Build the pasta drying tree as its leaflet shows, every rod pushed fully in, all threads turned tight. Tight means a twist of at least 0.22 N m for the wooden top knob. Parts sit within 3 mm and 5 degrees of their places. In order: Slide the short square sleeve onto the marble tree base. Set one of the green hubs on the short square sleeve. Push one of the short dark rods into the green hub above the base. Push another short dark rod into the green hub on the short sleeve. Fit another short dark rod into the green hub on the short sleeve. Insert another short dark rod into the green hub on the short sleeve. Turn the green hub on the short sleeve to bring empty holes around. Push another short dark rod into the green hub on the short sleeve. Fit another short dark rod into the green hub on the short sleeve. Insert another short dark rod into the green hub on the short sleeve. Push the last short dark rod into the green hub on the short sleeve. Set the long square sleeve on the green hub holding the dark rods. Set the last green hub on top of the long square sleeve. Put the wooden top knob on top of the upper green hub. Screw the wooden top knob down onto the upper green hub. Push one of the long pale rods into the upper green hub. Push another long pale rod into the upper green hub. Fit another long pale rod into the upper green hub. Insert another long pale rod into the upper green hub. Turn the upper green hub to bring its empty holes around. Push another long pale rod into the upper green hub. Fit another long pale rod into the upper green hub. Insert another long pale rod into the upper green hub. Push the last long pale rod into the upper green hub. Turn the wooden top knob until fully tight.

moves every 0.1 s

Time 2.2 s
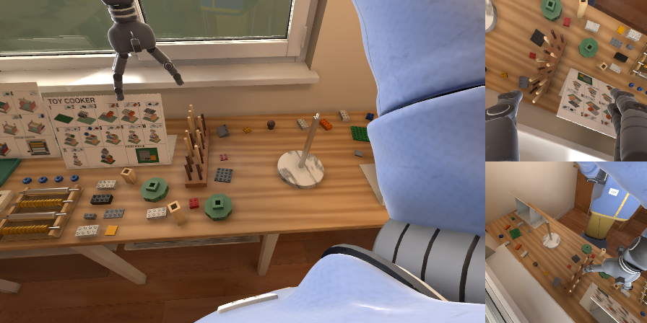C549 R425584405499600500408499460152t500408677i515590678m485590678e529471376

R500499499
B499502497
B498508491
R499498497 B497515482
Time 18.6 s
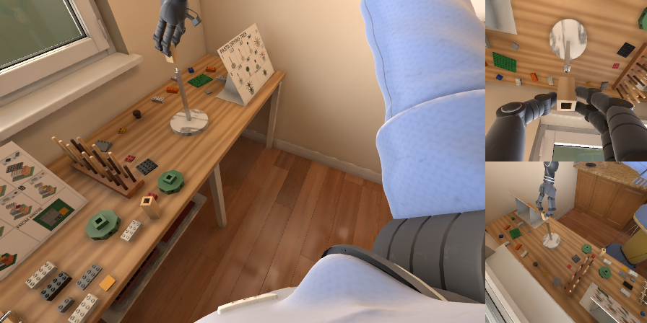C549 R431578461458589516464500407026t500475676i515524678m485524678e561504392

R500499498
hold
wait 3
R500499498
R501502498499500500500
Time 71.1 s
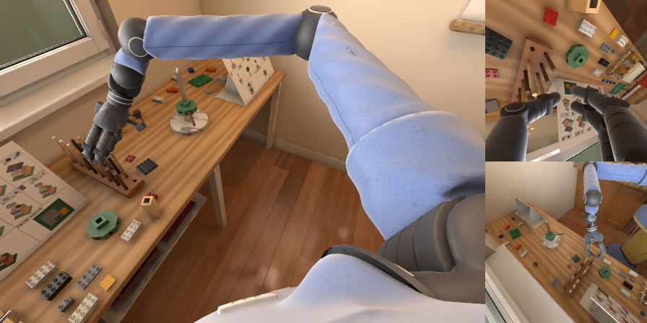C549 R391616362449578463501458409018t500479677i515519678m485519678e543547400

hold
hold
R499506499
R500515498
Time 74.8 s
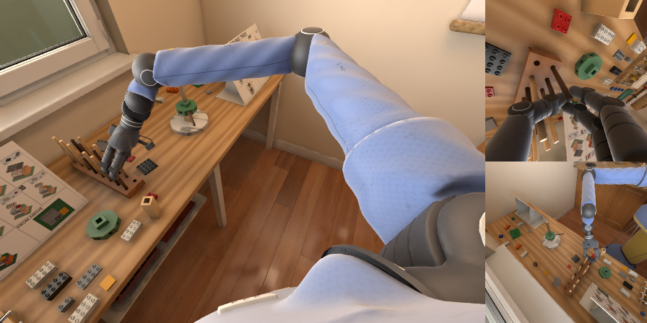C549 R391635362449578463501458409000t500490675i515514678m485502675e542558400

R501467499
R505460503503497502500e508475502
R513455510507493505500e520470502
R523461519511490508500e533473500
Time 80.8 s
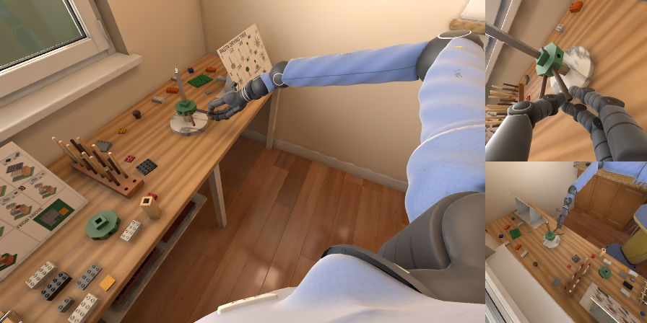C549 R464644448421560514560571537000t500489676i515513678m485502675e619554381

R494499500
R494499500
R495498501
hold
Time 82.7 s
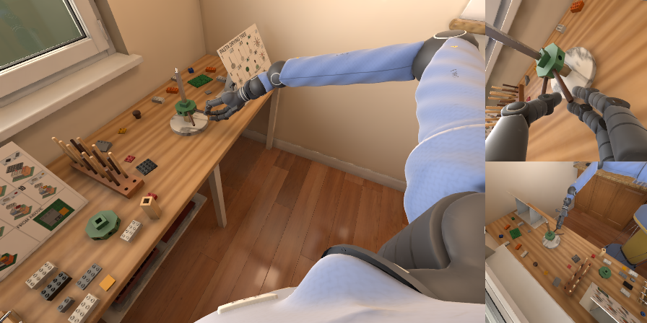C549 R462644448421560514560571537013t500481676i515520678m485512676e617554382

hold
R502497498
R506491496
R510484493500501499500
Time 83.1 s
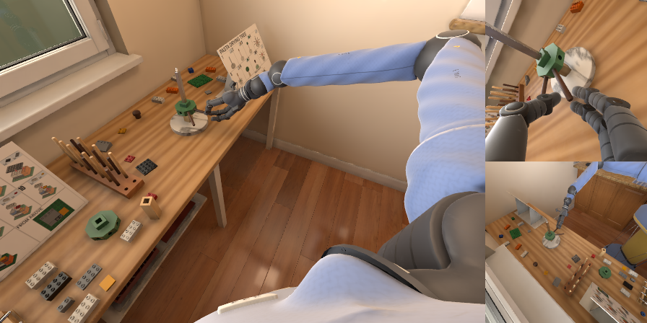C549 R464643448421560514560571537018t500479676i515520678m485519678e619553381

R512476489497502500500
R506471486493503500500
R482474483485506500500
R458481482478509500500
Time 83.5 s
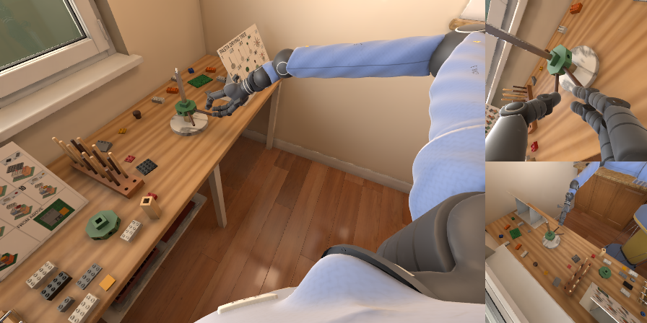C549 R466633444421561513561573529018t500479676i515520678m485519678e621550380

R445485483476511499500e458495524
R445487483476511498500
R445486483476511498500
R446487482477512498500
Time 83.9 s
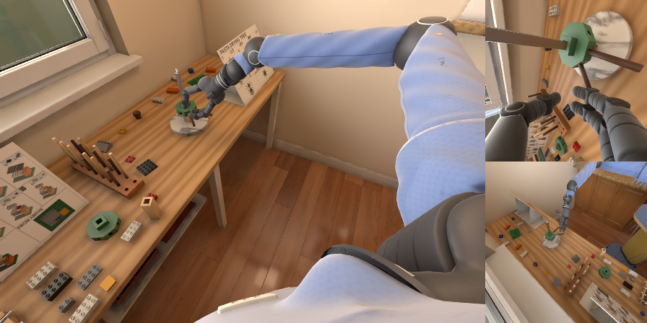C549 R440628435424565501564576486018t500479676i515520678m485519678e603549389

R445486483477512497500m500501500
R445487483477512497500
R445488483477512496500e447499515
R446488483478513495500
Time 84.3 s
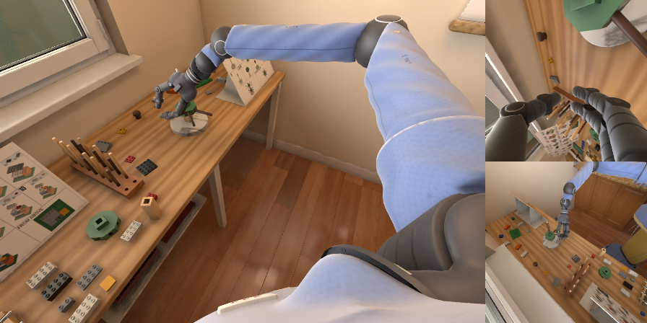C549 R416623428426567491561561449018t500479676i515520678m485520678e581549396

R445486483478513494500
R445487482478513494500
R445487483479513494500
R445487483479513493500
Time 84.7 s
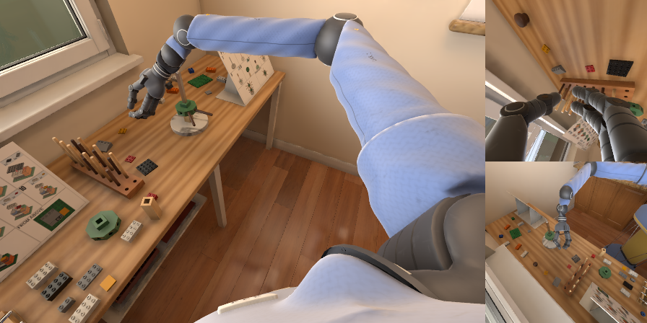C549 R393618421430569482553533422018t500479676i515520678m485520678e556550400

R445487483479513492500e437500500
R445487483479513492500e436500498
R445487483479513491500e433500494
R445487483480513490500e432499489
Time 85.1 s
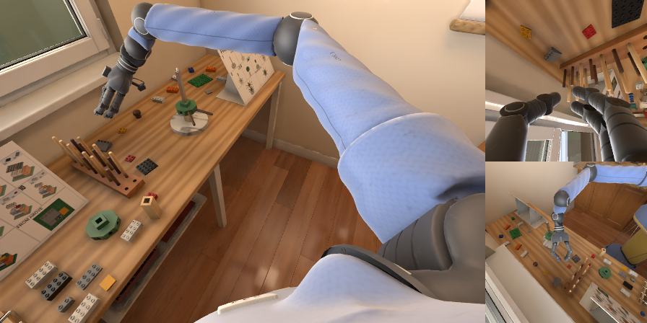C549 R369612414434570472538498407018t500479676i515520678m485520678e528549399

R445488483481514490500e431498486
R446488483481513490500
R449488484482512490500
R456498484485511490500
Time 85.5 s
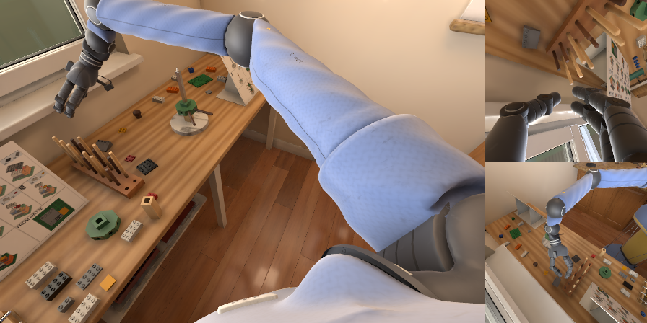C549 R346607407439570463517466408018t500479676i515520678m485520678e498547391

R466507489489509493500
R478516493493506495500
R490518496
R497514497499501499500
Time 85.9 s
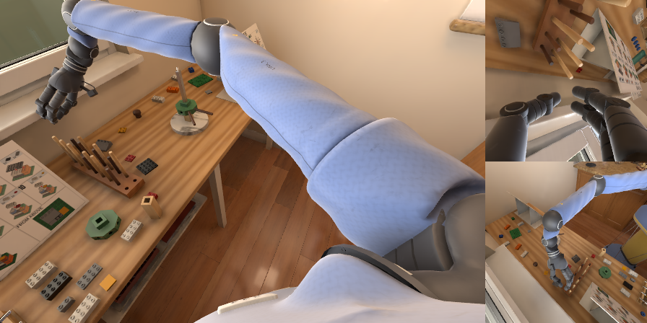C549 R335612404441570459506453412018t500479676i515520678m485520678e483549384

R500509499
R500504499
hold
R500500498
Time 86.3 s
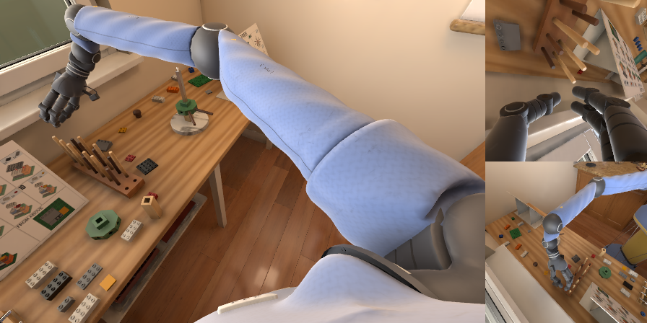C549 R335616404441570459505453412018t500479676i515520678m485520678e482550383

hold
hold
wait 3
R500506497
R499515496
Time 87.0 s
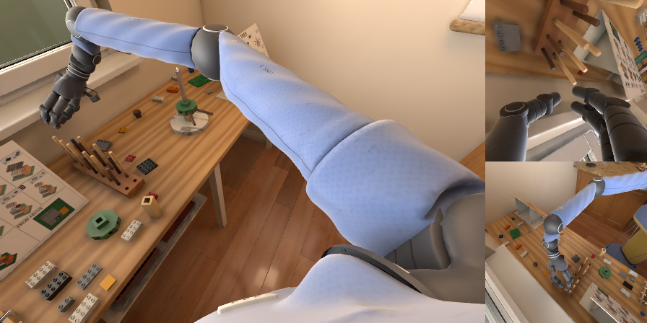C549 R335618404441570459505453412018t500479676i515520678m485520678e482551383

R499524496
R499529497501500501500
R500530498
R500528499
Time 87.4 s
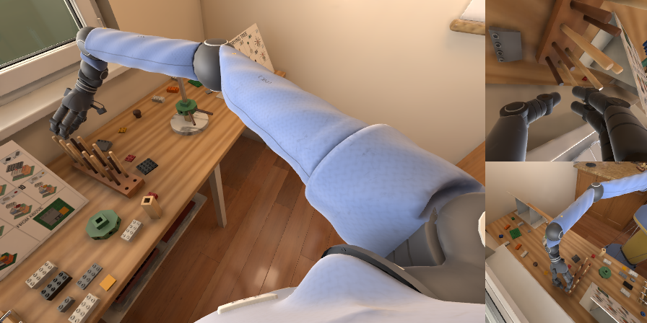C549 R335631403441570459506453412018t500479676i515520678m485520678e482559383

R499522499
R500516498
R501510498
R500505499
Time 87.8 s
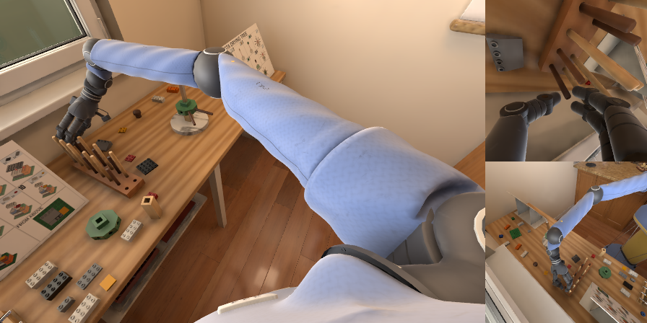C549 R335638403441570460506453412018t500479676i515520678m485520678e482563382

R500501499
hold
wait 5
Rt500504500i500496500m500496500
hold
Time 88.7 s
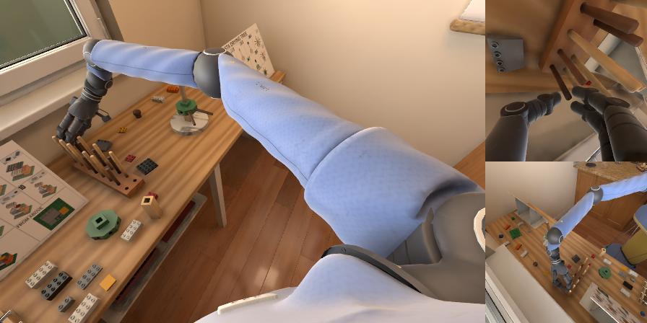C549 R335638403441570460506454412015t500481676i515518678m485518678e482563382

Rt500504500i500496500m500496500
Rt500504500i500495500m500495500
Rt500504500
Rt500504500i500495500m500495500
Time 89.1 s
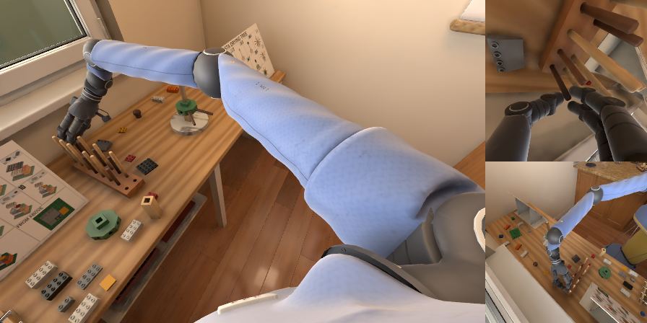C549 R335638403441570460506454412007t500485676i515514678m485514678e482563382

Rt500499500i500500499m500495500
Ri500500499m500495500
Rt500501500i500499500m500499500
Rt500507498i500495499m500498499
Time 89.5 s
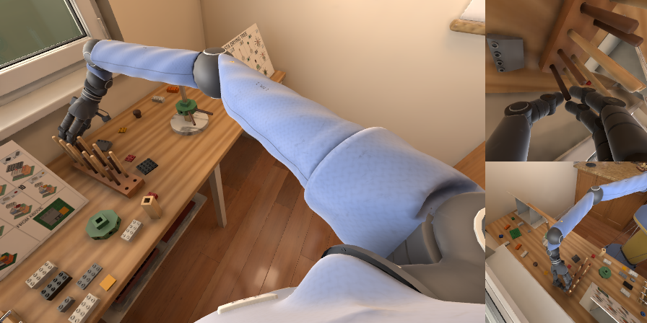C549 R335638403441570460506454412004t500485677i515514678m485509678e482563382

Rt500513495i500490497m500494497
Rt500515493i500486494m500491495
Rt500513494
Ri500485494m500495498
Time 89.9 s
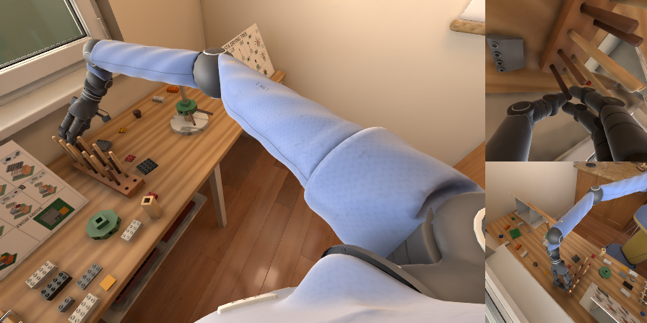C549 R335638403441570460506454412000t500490675i515514678m485503675e482563382

hold
hold
R500491498
R500482498
R500471499
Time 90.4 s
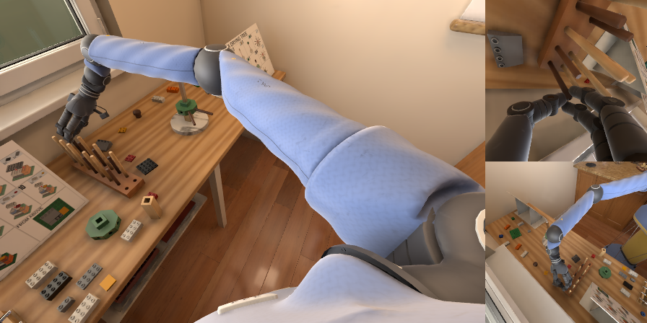C549 R335633403441570460506454412000t500490675i515514678m485502675e482562382

R502464498501500499500
R510457495506501500500
R520455493512502500500
R531465491517503500500
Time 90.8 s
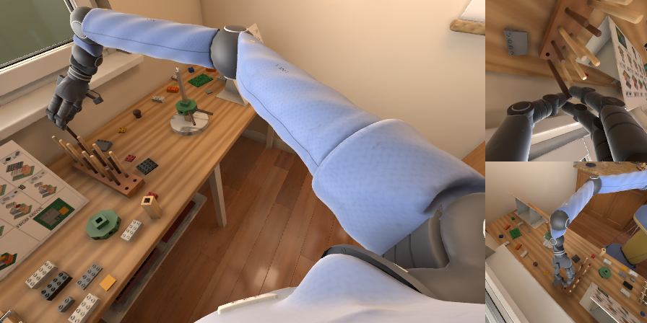C549 R341615402440575471503466406000t500490675i515514678m485502675e493553388

R535478490521503500500t500510496i500484493
R539489490523503499500
R542494489525503497500
R543497490527503496500
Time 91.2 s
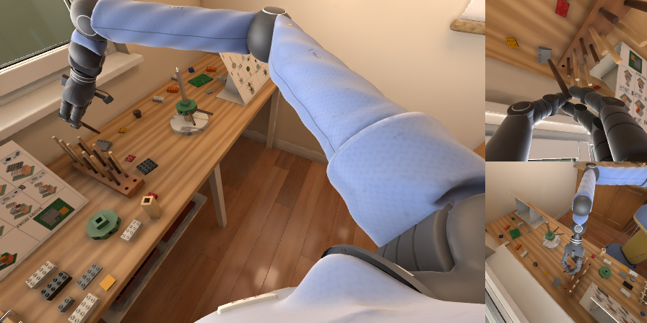C549 R359611398441581503497502400000t500489675i515514678m485502675e515546396

R544500492527503495500
R544503494527503493500
R544507495526504492500
R543510496526504491500
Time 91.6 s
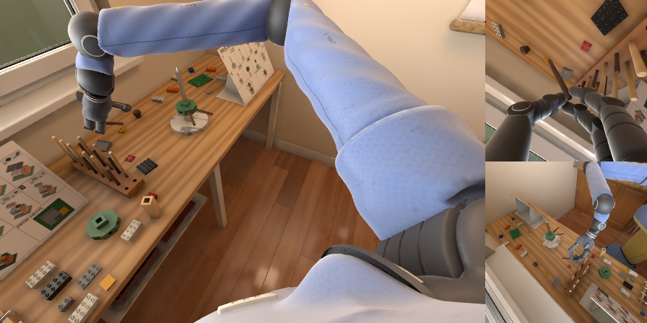C549 R379613397449577539494542409000t500489675i515514678m485502675e523536398

R543513499526505489500
R543517501526506488500e471476491
R542520502525506487500e456458483
R541523509523506487500e443443473
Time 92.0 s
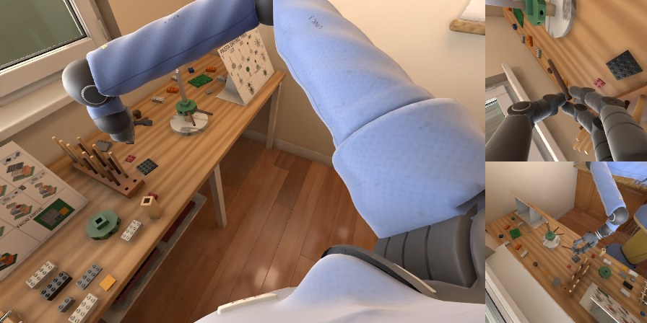C549 R398621399464563568498573431000t500489675i515513678m485502675e514524394

R539526517520506487500e436447466
R535528524515506490500e445465469
R528529529510505493500e464487481
R521528530505504495500e488507497
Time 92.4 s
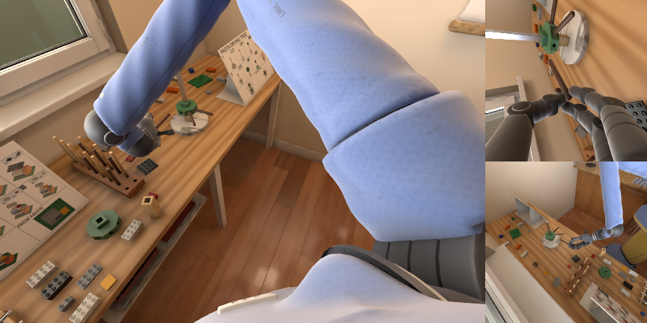C549 R412634410475552582503585447000t500489675i515513678m485502675e494508383

R514524527e504517507
R509519521e516520513
R506513514e518520513
R503508508i500483493e513514509
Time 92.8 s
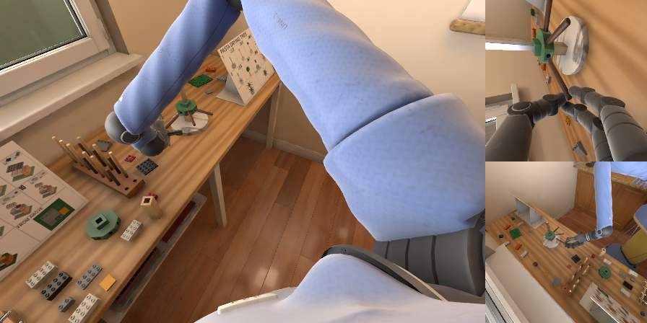C549 R416642418477552582504585447000t500489675i515513678m485502675e498515386

R501504504
R500501502
hold
hold
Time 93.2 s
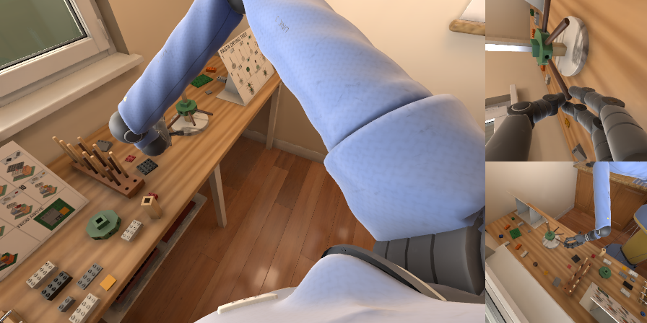C549 R417643420477552582504585447000t500489675i515513678m485502675e499517388

hold
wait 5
R500499502501500500500
R500500504
R500500504501500499500
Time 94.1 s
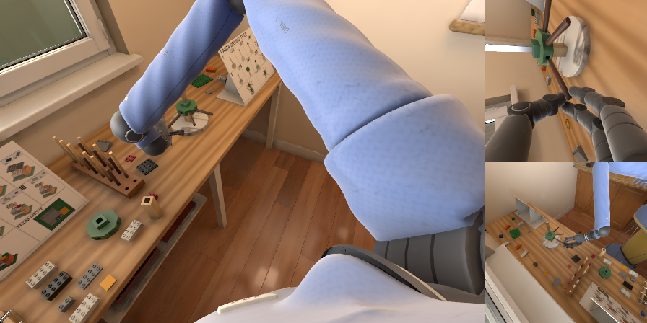C549 R417643421477551583504585448000t500489675i515513678m485502675e500517388

R501499504501501499500
R501499504
R501499503501500500500
R501499502
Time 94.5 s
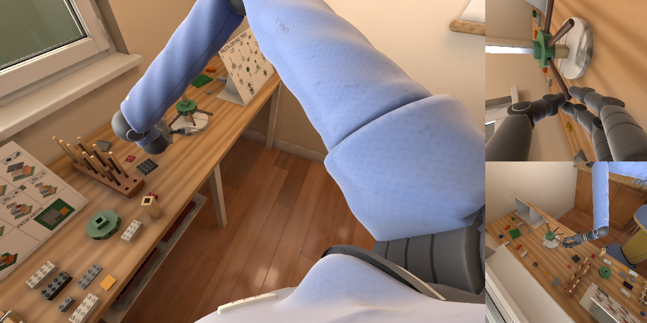C549 R417643423478550584504586449000t500489675i515513678m485502675e500518388

R501499501
R501499501
R500499501
R500498501t500510496i500482492
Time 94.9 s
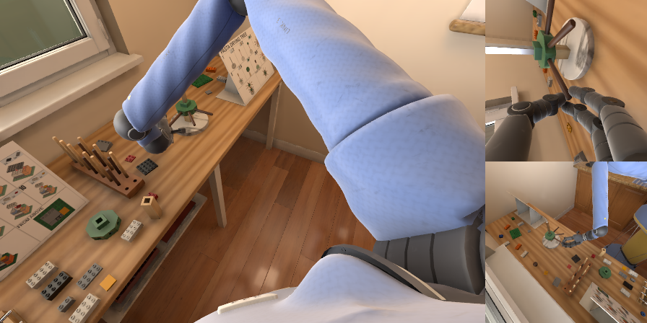C549 R417643424478550584504586449000t500489675i515513678m485502675e501518388

R501498501
R501499501
R501499502
R501498503
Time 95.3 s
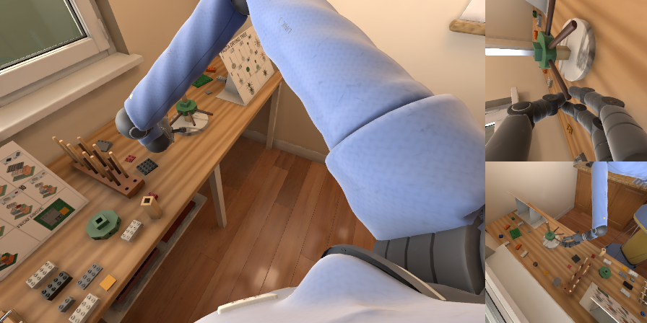C549 R418643426478550584504586449000t500489676i515513678m485502675e502518389

R501498503
R501499503e510507505
R501499503e515512508
R502499503e516513508
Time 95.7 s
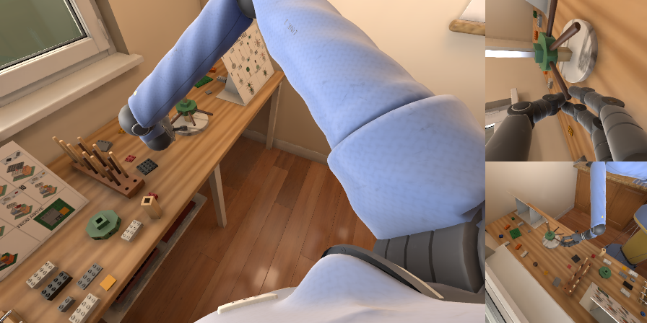C549 R419643428478550583504586449000t500488676i515513678m485502675e505520390

R502499503e513509506
R501499503
R500497503e508503503
R501498503e512508505
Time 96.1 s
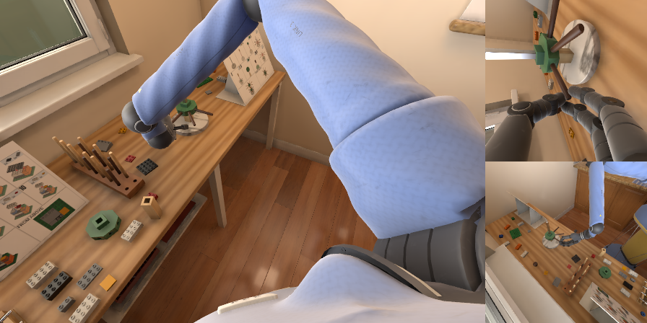C549 R419643429478550584504586449000t500488676i515513678m485502675e509522392

R502499502e512509505
Re507506503
R499498499
hold
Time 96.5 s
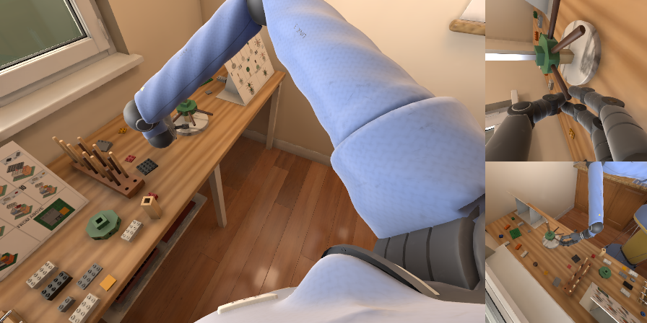C549 R420643430478550584504586449000t500488676i515513678m485502675e511524393

hold
R500499499
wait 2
Rt500507497i500488495m500498499
Rt500502500i500497499m500499500
Rt500499500i500501500m500501500
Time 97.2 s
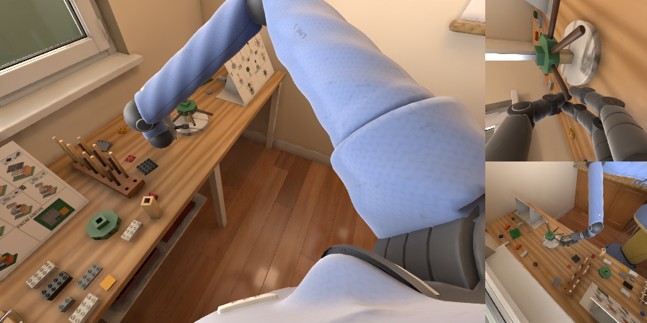C549 R420643430478550584504586449000t500488676i515514678m485502675e511524393

Rt500498500i500502500m500503500
Rt500496500i500503500m500504500
Rt500494500i500504500m500508501
Rt500493500i500506500m500512502
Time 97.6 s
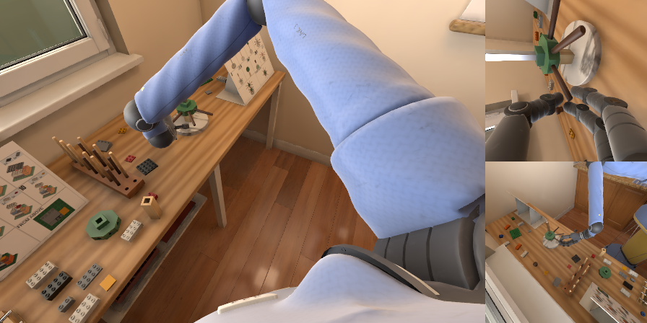C549 R420643430478550584504586449005t500484676i515517678m485506675e511524393

Ri500503500m500512503
Rm500509502
hold
R499497497m500503501
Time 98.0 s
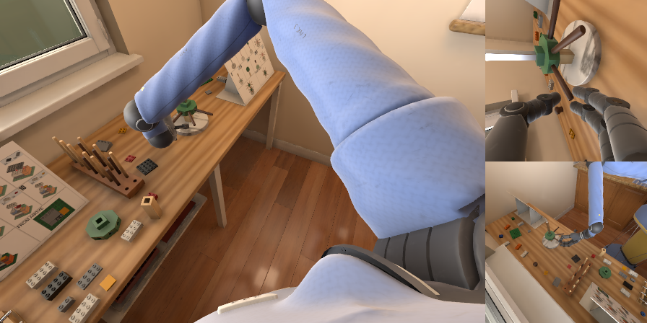C549 R420643430478550584504586449018t500479676i515520678m485518678e511524393

R497492491
R495484485e493490496
R492474479499500501500
R490464476498500502500
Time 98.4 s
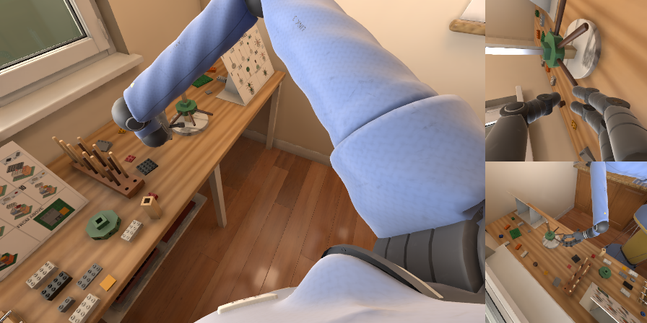C549 R417635423477551583503585448018t500479676i515520678m485519678e509520391

R489454478496500504500
R489446482493500507500e524467498
R489441485491499509500e536465499
R488440486489499510500e543470500
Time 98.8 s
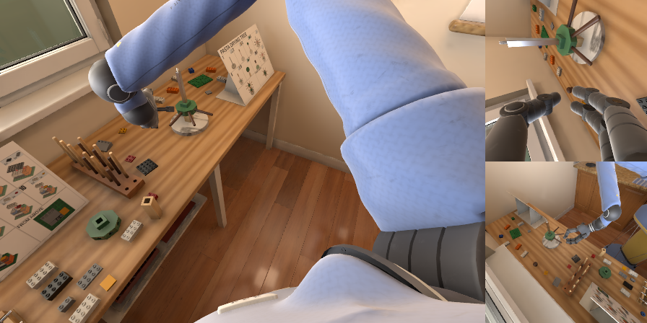C549 R412612416470557577494579439018t500479676i515520678m485519678e517505390

R487440485487499511500e546475500
R485440484486499513500e547482501
R483442481483499514500e546487501
R481447479480499515500
